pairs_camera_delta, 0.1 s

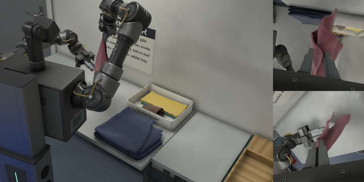R -175 -281 1737, -26 61 75, 50 75 -44, 3. L -251 -135 1865, 61 64 -47, 76 -31 56, 23. Base. Camera 1847, 5 -84 -54

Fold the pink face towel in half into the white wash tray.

R: position x=+0 y=+0 z=+0 rotation rx=+0.0 ry=-0.1 rz=-0.1 grip=-2 | L: position x=+1 y=+0 z=-1 rotation rx=+0.1 ry=+0.0 rz=+0.0 | base forward=+0 left=+0 turn_left=+0.0
